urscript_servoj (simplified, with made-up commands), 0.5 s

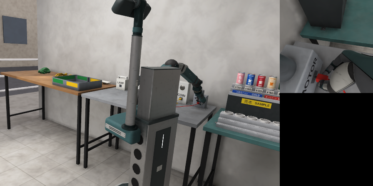R joints 93 47 70 32 98, 53 -740 851, 57 -50 -65, -80 -17 -57, 4, tips 14 34 124, 16 60 126, 7 45 63. Torso joints 485. Base. Camera -825 899 1293, 68 -70 -22, -70 -71 9
servoj([1.6229, 0.8169, 1.2301, 0.5671, 1.7031])
rq_move(245)
set_thumb([0.014, 0.034, 0.124])
set_index([0.016, 0.060, 0.126])
set_middle([0.007, 0.045, 0.063])
set_torso([0.485])
set_base([0.000, 0.000, 0.0000])

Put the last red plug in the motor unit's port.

servoj([1.6059, 0.8788, 1.1127, 0.6201, 1.7230])
rq_move(255)
set_thumb([0.018, 0.065, 0.109])
set_index([0.022, 0.028, 0.110])
set_base([0.000, 0.000, -0.0002])
